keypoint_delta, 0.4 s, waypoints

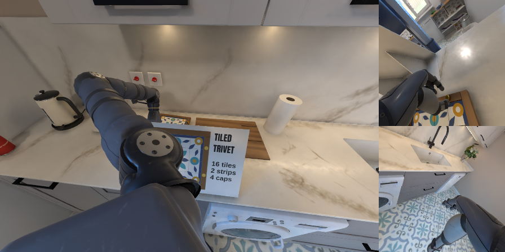R 521 319 -330, 0 100 0, 91 0 41, 96, tips 15 -12 123, 21 106 124, 4 106 125, -13 107 122, -28 104 102. L -208 537 513, 0 100 0, -5 0 100, 13, tips 15 -28 125, 15 -67 126, 7 -44 74, -10 -41 66, -21 -39 59. Base. Head 66 43. Camera 596, 0 68 73, 100 0 0

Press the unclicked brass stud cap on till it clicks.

R500500502 L500515505499499505499499496t500500500i500500499m500500499l499500500
